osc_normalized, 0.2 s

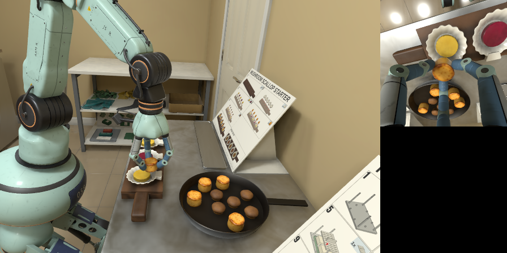R 314 -170 93, 0 0 -100, 67 75 0, 33, tips 0 -25 146, 22 12 146, -21 12 146. Base. Camera 385 -740 466, 5 91 -42, 100 -2 7

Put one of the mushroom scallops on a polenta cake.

[-0.044, 0.019, -0.012, 0.000, 0.000, 0.000, 0.74, 0.000, 0.000, 0.000, 0.000, 0.000, 0.000, 0.000, 0.000, 0.000, 0.000, 0.000, 0.000]
